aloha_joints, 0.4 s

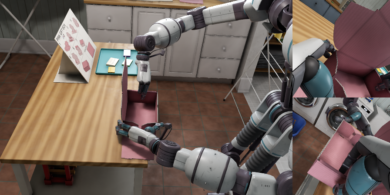R joints 60 47 -64 103 85 -60 -47, 602 -113 901, 7 0 -100, 3 100 0, 15, tips 22 32 153, 23 81 154, 9 54 82. L joints 19 38 -25 100 97 -33 17, 610 96 891, -6 -95 -31, -100 5 6, 119, tips 21 37 137, 30 -152 137, 5 -153 138. Torso joints 549. Base. Camera 647 1052 1772, -4 -79 -61, -100 1 6
[0.325, 0.659, -0.444, 1.740, 1.693, -0.570, 0.299, 1.00, 0.021, 0.037, 0.137, 0.030, -0.152, 0.137, 0.005, -0.153, 0.138, 1.041, 0.827, -1.110, 1.798, 1.486, -1.041, -0.816, 0.13, 0.022, 0.032, 0.153, 0.023, 0.081, 0.154, 0.009, 0.054, 0.082, 0.549, 0.000, 0.000, 0.000]

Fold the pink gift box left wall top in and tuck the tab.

[0.324, 0.658, -0.444, 1.737, 1.694, -0.571, 0.297, 1.00, 0.021, 0.037, 0.137, 0.030, -0.153, 0.137, 0.005, -0.153, 0.138, 1.042, 0.829, -1.109, 1.799, 1.490, -1.044, -0.815, 0.20, 0.022, 0.028, 0.153, 0.023, 0.089, 0.155, 0.009, 0.054, 0.092, 0.549, 0.000, 0.000, 0.000]
